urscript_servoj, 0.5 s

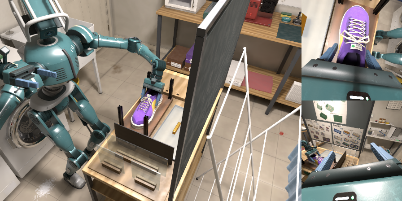R joints 45 69 31 141 -96 86 17, 331 -297 493, 96 27 -8, 28 -90 34, 110. L joints 74 40 -70 80 -79 79 -54, 539 147 107, -1 -50 -86, -100 0 1, 82. Torso joints 387. Base. Camera 961 -726 1028, -31 66 -69, 89 45 2
servoj([0.7851, 1.2014, 0.5422, 2.4690, -1.6812, 1.5060, 0.2979]) # right
rq_move(0) # right
servoj([1.2846, 0.7012, -1.2269, 1.3931, -1.3824, 1.3771, -0.9450]) # left
rq_move(65) # left
set_torso([0.387])
set_base([0.000, 0.000, 0.0000])

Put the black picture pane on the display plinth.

servoj([0.7851, 1.2010, 0.5433, 2.4693, -1.6810, 1.5069, 0.2978]) # right
rq_move(93) # right
servoj([1.2965, 0.7047, -1.2219, 1.3973, -1.3762, 1.3901, -0.9384]) # left
rq_move(1) # left
set_base([0.000, 0.000, -0.0001])
